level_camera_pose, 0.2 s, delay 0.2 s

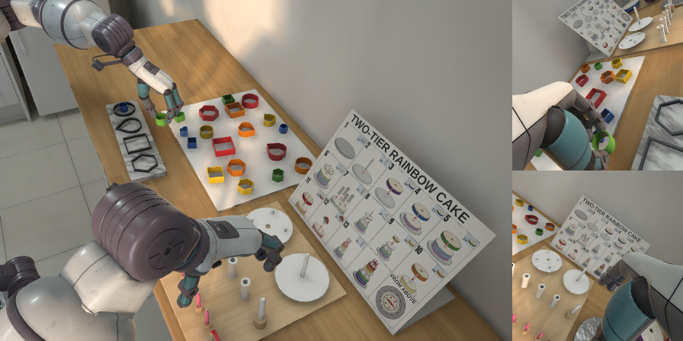R -14 583 352, 0 100 0, 84 0 54, 119, tips 21 -14 152, 30 130 154, 6 130 155. L -236 759 994, 4 100 -1, -97 4 25, 25, tips 21 -35 153, 34 -83 155, 9 -77 153. Base. Camera 1711, 4 70 71, 100 -6 0
R497646338500600500584500554119t500500500i500500500m500500500 L441690499504600499403504525025t500500500i500500500m500500500 B500500500

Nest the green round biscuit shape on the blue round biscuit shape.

L419690516503600499406503533010t502491498i499509498
